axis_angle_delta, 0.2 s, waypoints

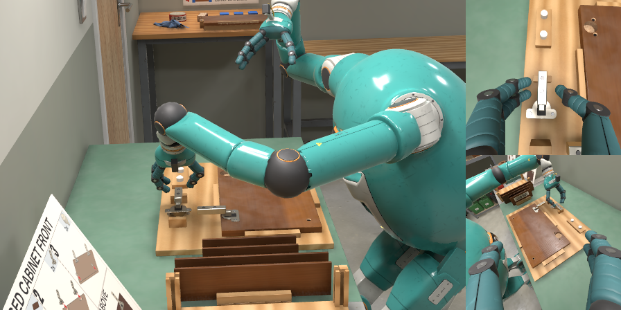R 288 -240 1092, 42 67 -61, 78 -61 -13, 126, tips 0 -75 146, 12 74 147, -12 74 147. L 563 6 877, -9 -52 -85, -98 18 0, 38, tips 0 28 145, 12 -27 146, -12 -27 147. Base. Camera 756 1678 1585, -18 -92 -36, -98 20 -3

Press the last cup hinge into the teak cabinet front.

right position: 0.0 0.0 0.0
left position: 0.1 0.2 -1.4; rotation: -0.03 -0.18 0.98 0.7; gripper: 2.9; thumb: 0.0 -0.5 0.0; index: 0.0 0.3 0.0; middle: 0.0 0.5 -0.1
base: 0.0 0.0 0.0
